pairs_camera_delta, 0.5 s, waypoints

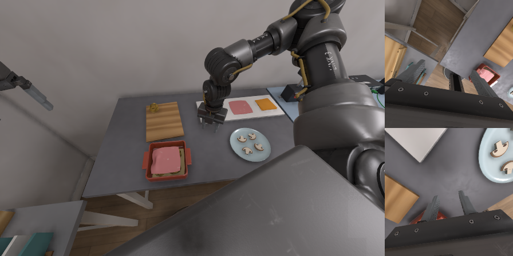R 80 0 593, 0 63 78, 92 31 -24, 47. L -470 -44 352, 0 62 78, 90 -35 27, 110. Base. Head -26 52. Camera 571, 0 -62 -78

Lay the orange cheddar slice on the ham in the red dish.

R: position x=+170 y=-83 z=+66 rotation rx=+0.6 ry=+14.9 rz=+18.5 | L: position x=+0 y=+0 z=+0 | base forward=+0 left=+0 turn_left=+0.0
